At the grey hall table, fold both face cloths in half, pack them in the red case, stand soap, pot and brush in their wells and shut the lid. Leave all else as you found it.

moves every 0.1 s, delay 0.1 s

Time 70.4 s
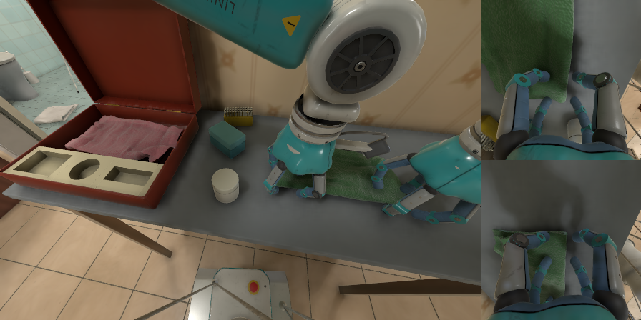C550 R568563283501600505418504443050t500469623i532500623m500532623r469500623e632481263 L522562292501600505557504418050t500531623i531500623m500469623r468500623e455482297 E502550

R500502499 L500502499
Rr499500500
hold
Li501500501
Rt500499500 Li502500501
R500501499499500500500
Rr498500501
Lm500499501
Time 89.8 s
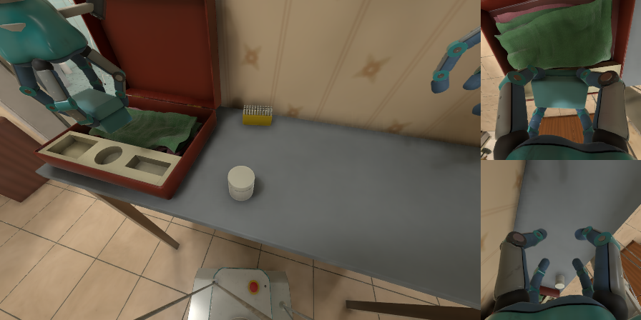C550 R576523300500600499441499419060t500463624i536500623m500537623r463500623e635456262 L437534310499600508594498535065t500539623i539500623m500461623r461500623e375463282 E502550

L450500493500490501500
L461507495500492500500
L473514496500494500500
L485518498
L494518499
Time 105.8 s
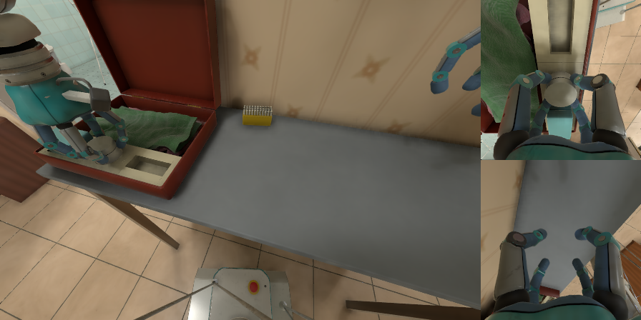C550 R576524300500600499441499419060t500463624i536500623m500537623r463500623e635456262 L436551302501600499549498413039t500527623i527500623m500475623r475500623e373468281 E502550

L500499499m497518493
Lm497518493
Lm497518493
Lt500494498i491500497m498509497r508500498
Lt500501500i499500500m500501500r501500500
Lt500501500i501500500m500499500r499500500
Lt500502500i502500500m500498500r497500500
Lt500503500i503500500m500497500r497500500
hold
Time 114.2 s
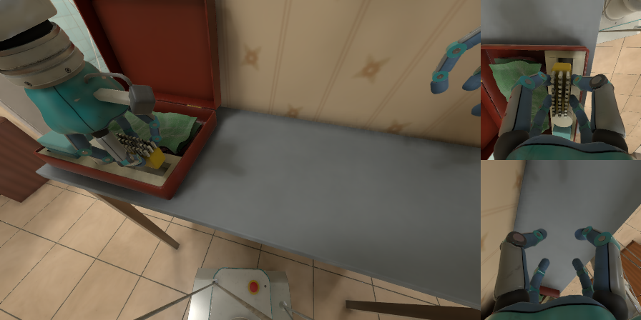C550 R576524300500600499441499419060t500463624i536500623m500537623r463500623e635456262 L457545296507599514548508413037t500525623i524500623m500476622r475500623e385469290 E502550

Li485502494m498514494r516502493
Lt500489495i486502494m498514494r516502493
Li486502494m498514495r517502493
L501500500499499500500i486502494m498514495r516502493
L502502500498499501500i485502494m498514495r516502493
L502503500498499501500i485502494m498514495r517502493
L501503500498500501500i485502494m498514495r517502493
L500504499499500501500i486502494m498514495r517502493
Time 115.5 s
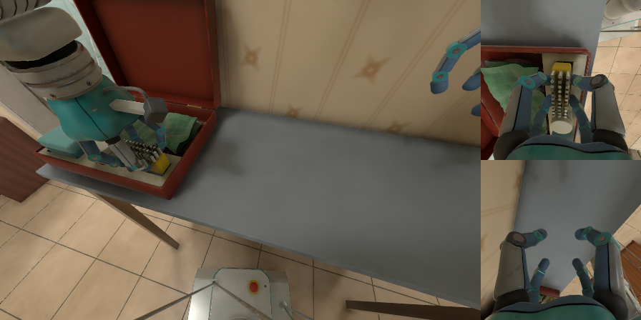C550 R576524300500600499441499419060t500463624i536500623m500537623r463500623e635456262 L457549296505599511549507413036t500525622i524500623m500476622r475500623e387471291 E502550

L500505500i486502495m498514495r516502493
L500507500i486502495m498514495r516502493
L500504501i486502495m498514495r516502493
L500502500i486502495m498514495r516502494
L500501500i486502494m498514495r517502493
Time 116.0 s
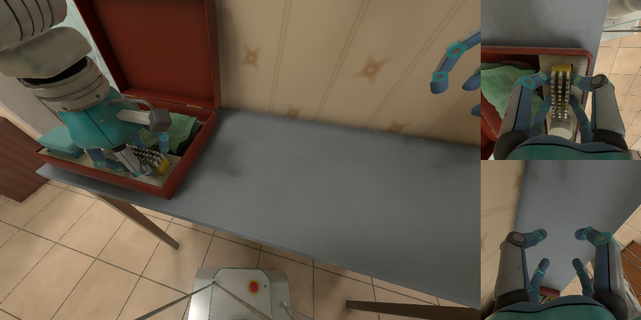C550 R576524300500600499441499419060t500463624i536500623m500537623r463500623e635456262 L457552296505599510549506413036t500525622i524500623m500476623r475500623e387473291 E502550

L500502500i486502494m498514494r516502493
L500503500i486502494m498514494r516502493
L500499500i486502495m498514495r516502494
Li486502495m498513495r516502494
Li486502495m498513495r516502494
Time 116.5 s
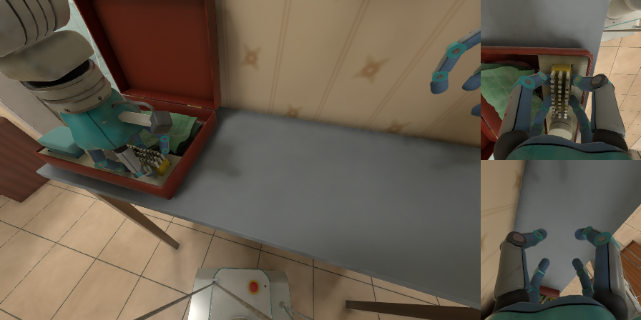C550 R576524300500600500441499419060t500463624i536500623m500537623r463500623e635456262 L457553296505599510549507413036t500525622i524500623m500476622r475500622e387473291 E502550

Li486502495m498513495r516502494
Li486502494m498513495r516502494
Li486502494m498513495r516502494
Rt500498500i502500500m500502500r498500500 Lt500491497i488502496m498512496r514502495
R493496502501500501500t500490500i511500500m500510500r490500500 Lt500496498i495501498m499505498r506501498
R485492504502499503500t500482500i519500500m500518500r482500500 Lt500501500i501500500m500499500r499500500
R478489507503499505500t500476500i525500500m500524500r475500500 Lt500502500i502500500m500498500r498500500
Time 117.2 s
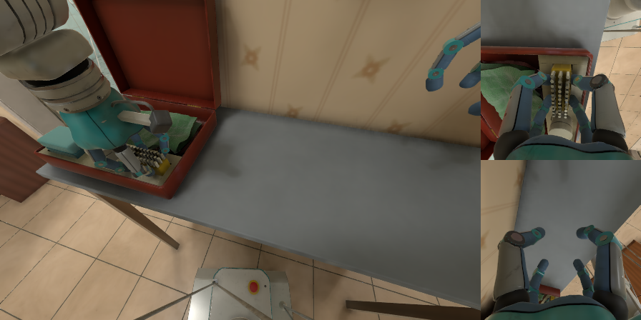C550 R574523301498600500441499419072t500457624i542500623m500542624r458500623e635456262 L457553296505599511549507413038t500526622i524500623m500475623r475500622e387473291 E502550

R474488508504498506500t500482500i521500500m500521500r478500500 Lt500503500i503500500m500497500r497500500
R471487509505498506500t500486499m500514499 Lr497500500
R469486510505498506500t500493499r494500499 Lt500502500m500498500
R467485510505499506500 Li501500500r497500501
R467485510505499507500t500499500 L500498500t500502500i502500500m500498500r496500501
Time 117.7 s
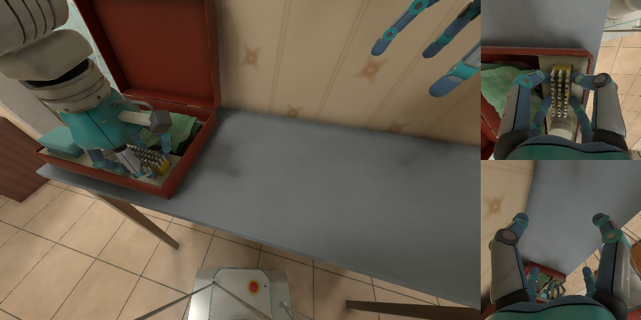C550 R559517306488599508444500417120t500433623i566500624m500566623r434500624e630456269 L457553296505599511549507413044t500529622i528500623m500471623r472500622e387473291 E502550

R467485511505498507500t500501500 L500489500499499500500t500507500i507500500m500494500r491500501
R467485511505498507500 L499477500498498499500t500503501i504500500m500497500r492500501
R467485511505498506500 L497469501495495496500t500509501i511500500m500490500r489500500
R467485510505498506500 L494466501492492494500t500516500i518500500m500483500r484500500
R467485510505498507500 L490468503489490493500t500523500i524500500m500476500r478500500
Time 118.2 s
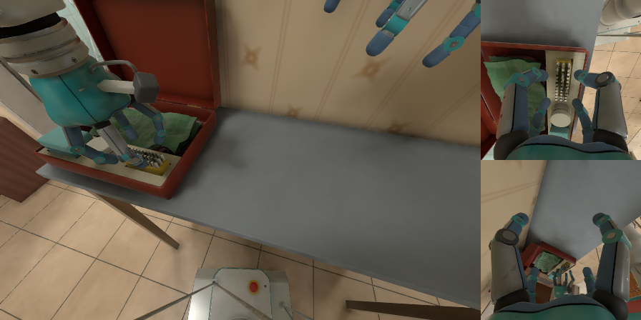C550 R540509313476596516447501415120t500433623i566500624m500567623r433500623e622457278 L457543297508599506554500416060t500537623i536500623m500464623r462500623e385468290 E502550

R467485511505499507500e482497514 L486473505488489492500t500521500i522500500m500477500r479500500
R467485511505499506500 L483477507488488492500
R467486510505498506500 L481480507488488492500
R467486510505498507500 L481481507488488492500e483490481
R467486510505498506500 L481483507488489492500e483491481
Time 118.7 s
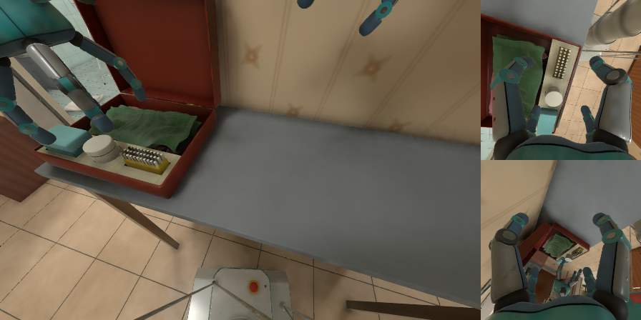C550 R524502319465591523449502414120t500433623i566500624m500567623r433500623e612456286 L449530299522597489567477430109t500561623i560500624m500439623r439500623e373459280 E502550

R466487511504499506500 L480484508488489492500e485494482
R466489511504499506500 L479485508488489492500e488495484
R465490511504499505500 L480484508488488492500e489498485
R465491510504499504500 L480483508488488492500e491499487
R464493510503499504500 L479484507488489492500
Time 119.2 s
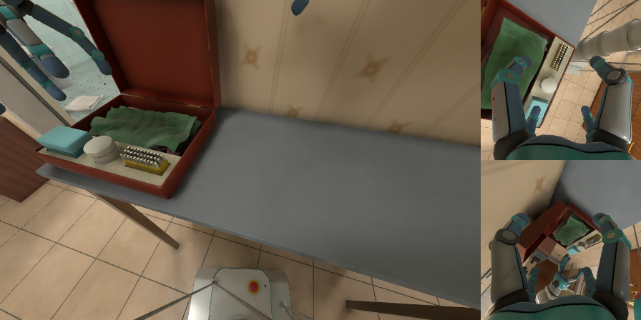C550 R503496326455584529451504413120t500433623i566500624m500567623r433500623e599457293 L438522304541587473575451456110t500561623i561500623m500438623r438500623e365457271 E502550

R464495510502499504500 L479485507488489492500
R465494511503499504500 L481485507489489492500
R465494510503499503500 L482485507489489492500
R465494510503499503500 L483485507488489492500
R464494511503499503500 L483486507488488492500
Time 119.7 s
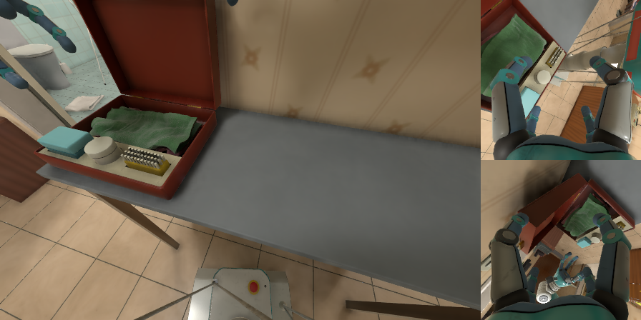C550 R486494332449580532453505412120t500433623i566500624m500567623r433500623e583458298 L429515308558574467573434482110t500561623i561500623m500438623r438500623e362457265 E502550

R464495511503499504500 L484487507488488492500
R465494510503499504500 L485487507488489492500
R465494510502499504500 L486488507488489492500
R466494510502500503500 L487488507489489492500
R468495509503500503500 L488488507489489492500
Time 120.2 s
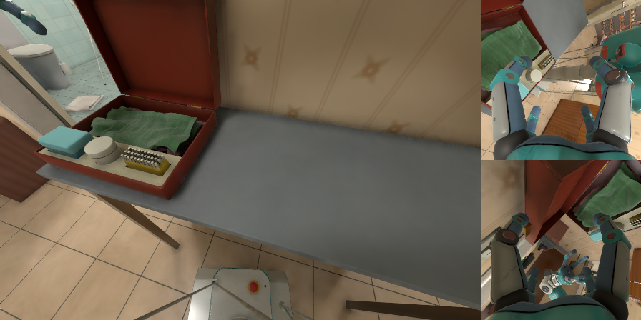C550 R464491339443575534454506411120t500433623i566500624m500567623r433500623e565459300 L420507313577555467562423516110t500561623i561500623m500438623r438500623e360458263 E502550

R471495508503499503500 L488488507488489492500
R476495507502499503500 L489489507488489492500
R480496505 L490490507488488492500
R487497503501500501500 L490489506488488492500
L490489506488489492500
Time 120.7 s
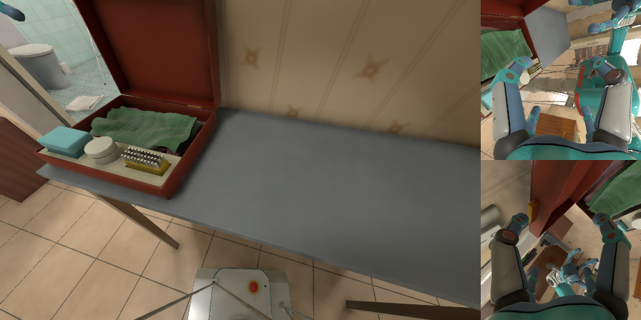C550 R451490343440571536455507411120t500433623i566500624m500567623r433500623e551459298 L415502317589537474545422543110t500561623i561500623m500438623r438500623e360460262 E502550

L492490506489489492500
L493491506489489493500
L493492505490491494500
Re501500500 L495493504493493495500e499498498
L498496502496496497500
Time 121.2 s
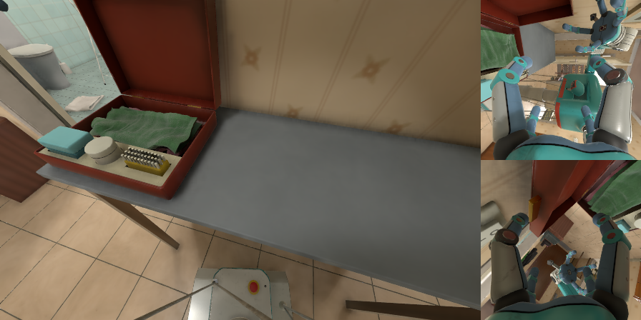C550 R450489343440571537455507411120t500433623i566500624m500567623r433500623e549459298 L410497321597519487523429567110t500561623i561500623m500438623r438500623e358462260 E502550

hold
hold
hold
R502504507 L501498498
R504509514
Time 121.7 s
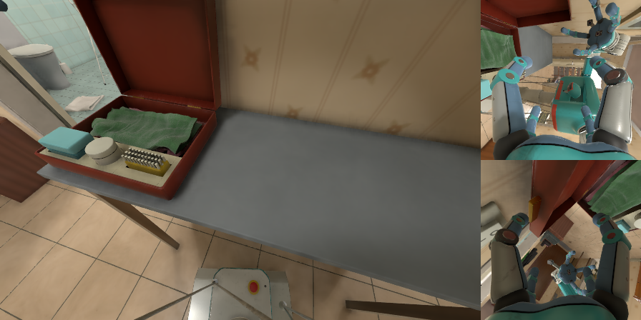C550 R450490343440571537455507411120t500433623i566500623m500567623r433500623e549460298 L410496321598517489520430569110t500561623i561500623m500438623r438500623e358461259 E502550

R503512511 L500498499
R500511502
R499511498
R499509495
R497503486
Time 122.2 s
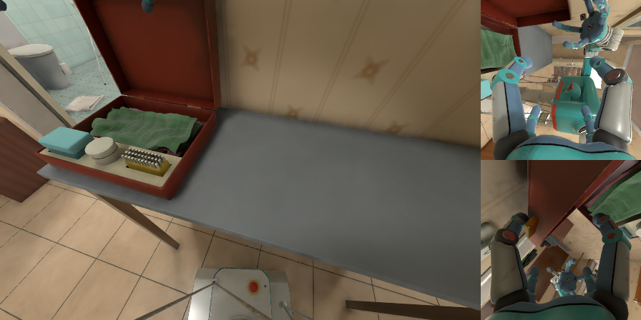C550 R451496347440571537455507411120t500433623i566500624m500567623r433500623e549463297 L410496321598517489520430569110t500561623i561500623m500438623r438500623e358461259 E502550

R493497475
R490495465499500501500e503493501
R489495459
R488497458497500502500t500502501
R488499458495501504500t500503501 L500499498
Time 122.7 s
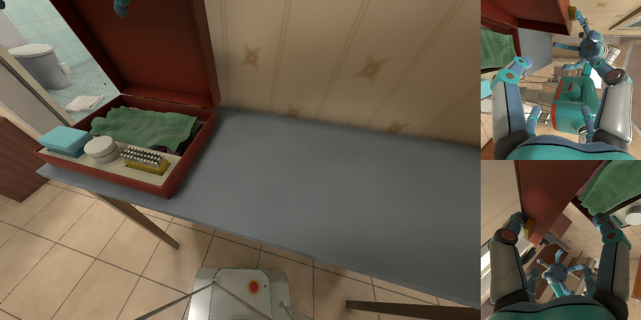C550 R447495331439570536455506411121t500432623i566500624m500567623r433500623e550461298 L410496321598517489520430569110t500561623i561500623m500438623r438500623e358461259 E502550

R488501458494501505500 L499502494
R488504458494500505500 L497507487
R488507458493500506500 L494514479
R489511459492500506500 L491520472
R490514461492500505500t500499500 L491525470
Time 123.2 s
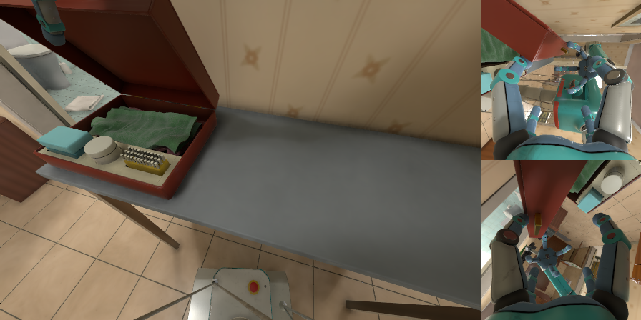C550 R440498309432568529454492412119t500434624i566500624m500567623r433500623e548465297 L408500315598517489520430569110t500561623i561500623m500438623r438500623e357461256 E502550

R490518463493500505500 L492529471
R491522465493500505500 L492532473
R491524467492499505500 L493534475e497508495
R493524472492499504500 L495533480e500509499
R494523477493500504500 L496530485
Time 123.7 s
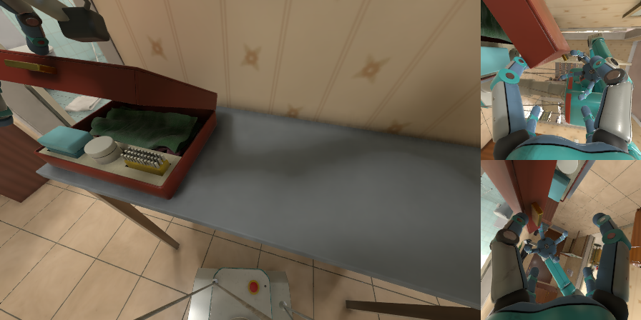C550 R435510290426565519456475414120t500433624i566500624m500567623r433500623e545478295 L404518300598517489520430569110t500561623i561500623m500438623r438500623e354463249 E502550

R495522482495500503500 L497527488
R496521485495499502500 L497525490
R497521487495499502500 L498523492
R498521488496499502500 L498524494i501500500
R498522489496500502500 L497524496
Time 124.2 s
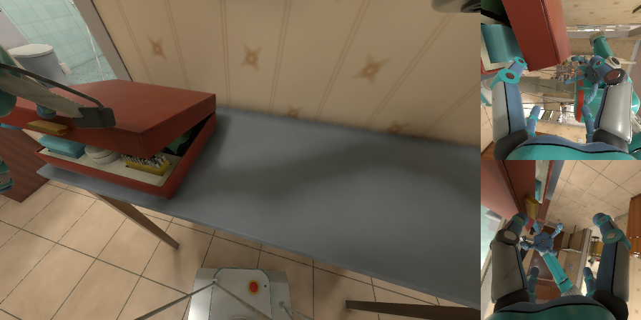C550 R432521282423563512458465416120t500433624i566500623m500567623r433500623e544490290 L403531295598517489520430569110t500561623i561500623m500438623r438500623e355471250 E502550

R498521491496500502500 L495522497
R499515494 L489515500
R499508497 L483507503i500500499
R499506497499500500500 L480501505
R500506497 L479497505
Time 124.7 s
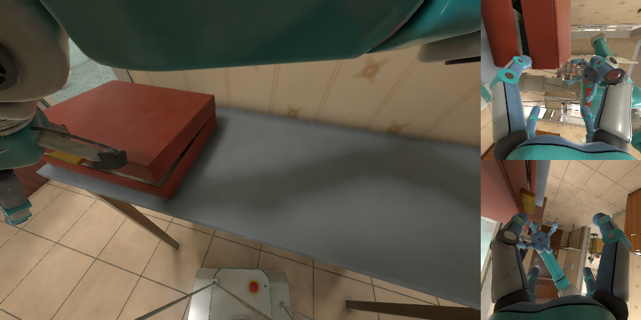C550 R431531277422561509459460418120t500433624i566500623m500567623r433500623e544497287 L397541295598517489520430569110t500562623i562500623m500438623r438500623e357479252 E502550

R500508496 L477494506
R499509496 L478493506
R499510497 L483491504i500500501
R499509498 L490490502
R500508498 L496489501
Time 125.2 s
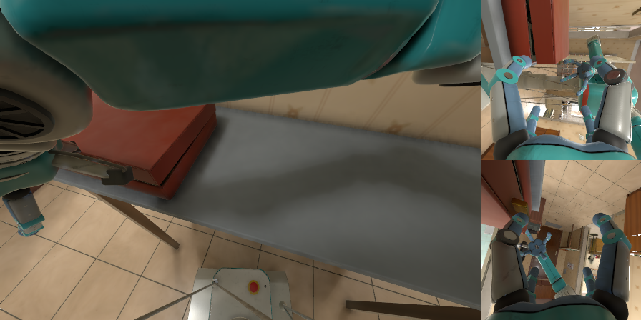C550 R431536276422562509459459419120t500433624i566500624m500567623r433500623e544501285 L387539298598517489520430569110t500562623i562500623m500438623r438500623e358482255 E502550

R500507499 L499488500
R500509499 L499488499e497489499
R500510499 L500489500
R500508500t500500499 L500493500
R500504500499500500500
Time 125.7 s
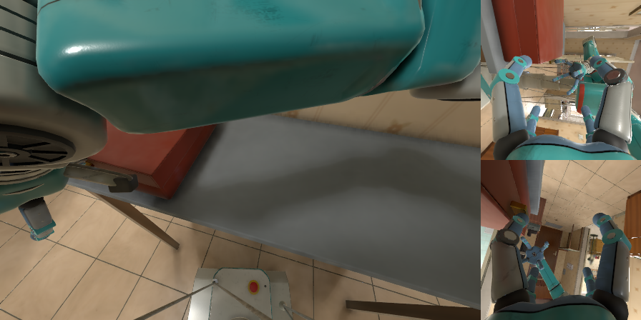C550 R431540276422561509459460418119t500434624i566500623m500567623r433500623e543503284 L385533299598517489520430569110t500562623i562500624m500438623r438500623e357477254 E502550

Rt500499499
Rt500498500
hold
Rt500498500
L499499500
Rt500497500
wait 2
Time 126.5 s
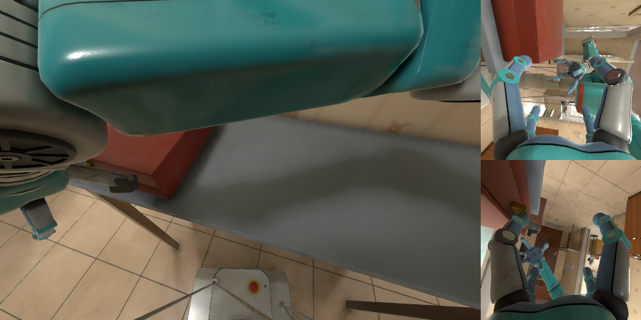C550 R431540276422561510459461418119t500434623i566500623m500567623r433500623e543503284 L385533298598517489520430569110t500562623i562500624m500438623r438500623e357477254 E502550

R503493498 L498494501
R507482497 L495487501
R514471498499498499500t500499500 L493482501
R522467499500497497500t500501500 L492481501
R530472505500494495500 L491483502
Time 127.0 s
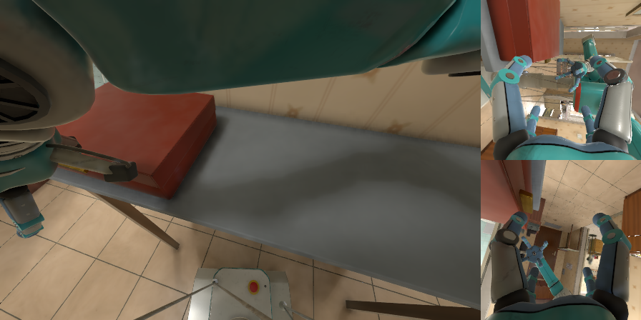C550 R436532275423563508460461417122t500432623i566500623m500567623r433500623e546499287 L383528299598517489520430569110t500562623i562500624m500438623r438500623e356475253 E502550

R537478510500492492500 L491486502
R540481512501491491500 L491487502
R540481512501490491500 L491488502
R538482511501491492500 L492488502
R535484510501492492500 L493490502
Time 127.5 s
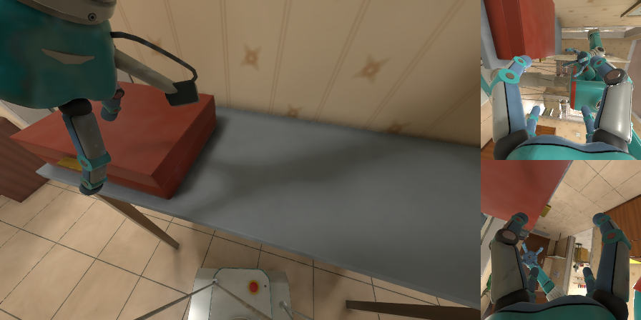C550 R454522280431572499466466412121t500433623i566500623m500567623r433500623e561481297 L378521300598517489520430569110t500562623i562500624m500438623r438500623e356472253 E502550

R528487508501493493500 L494491501
R520490506500495495500 L496494500
R510494502 L497496499
R503498500
hold
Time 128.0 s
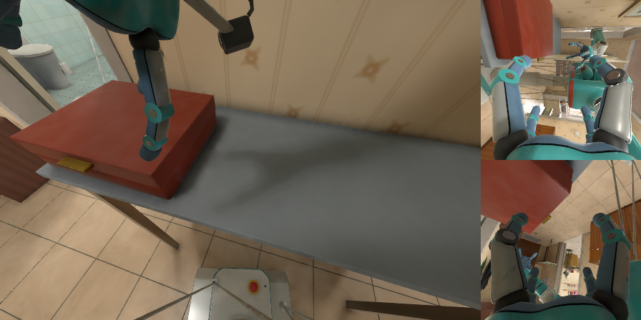C550 R467516284439579493472470409121t500433623i566500623m500567623r433500623e571470299 L376518301598517489520431569110t500562623i562500624m500438623r438500623e356472254 E502550

hold
hold
hold
hold
hold
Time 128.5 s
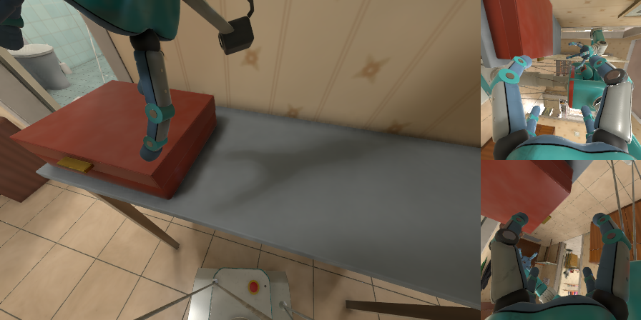C550 R467516284439579493472470409121t500433623i566500623m500567623r433500623e571470299 L376518301598517489520431569110t500562623i562500624m500438623r438500623e356472254 E502550

hold
hold
hold
hold
hold
